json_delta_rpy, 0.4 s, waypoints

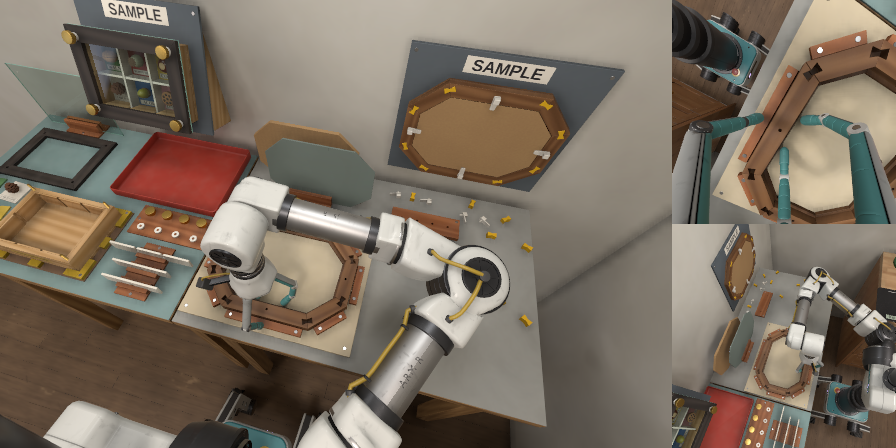R 385 -35 880, -1 0 -100, 100 0 -1, 61, tips 0 -42 200, 30 18 199, -29 18 199. Base. Camera 186 -238 1583, 53 13 -84, 25 -97 1

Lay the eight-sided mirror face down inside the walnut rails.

{"arm": {"position": {"x": -0.5, "y": 1.1, "z": 25.0}, "rotation": {"roll": -0.2, "pitch": -0.3, "yaw": 0.0}, "grip": 0.33, "thumb": {"thumb_x": 0.0, "thumb_y": 6.6, "thumb_z": 0.0}, "index": {"index_x": 0.2, "index_y": -0.1, "index_z": 0.2}, "middle": {"middle_x": -0.4, "middle_y": 0.1, "middle_z": 0.1}}, "base": {"forward": 0.0, "left": 0.1, "turn_left": 0.0}}
